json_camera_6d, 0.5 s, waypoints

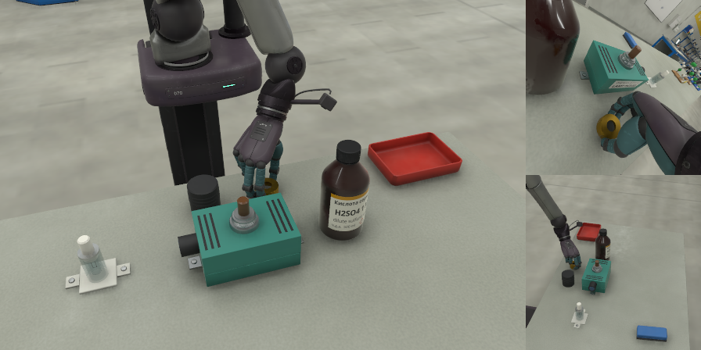R 4 23 874, 3 78 63, -50 55 -67, 40, tips 15 16 124, 24 72 126, 6 71 126, -10 43 56, -22 42 50. Camera 587, -3 -78 -63
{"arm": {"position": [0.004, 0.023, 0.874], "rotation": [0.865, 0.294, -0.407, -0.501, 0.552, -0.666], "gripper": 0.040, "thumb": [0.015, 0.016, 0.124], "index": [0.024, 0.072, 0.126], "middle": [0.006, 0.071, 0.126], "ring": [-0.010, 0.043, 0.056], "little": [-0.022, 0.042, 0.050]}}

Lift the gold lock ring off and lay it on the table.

{"arm": {"position": [0.004, 0.026, 0.875], "rotation": [0.865, 0.293, -0.407, -0.500, 0.553, -0.666], "gripper": 0.026, "thumb": [0.016, 0.023, 0.123], "index": [0.024, 0.069, 0.125], "middle": [0.006, 0.067, 0.125], "ring": [-0.010, 0.042, 0.056], "little": [-0.022, 0.042, 0.050]}}
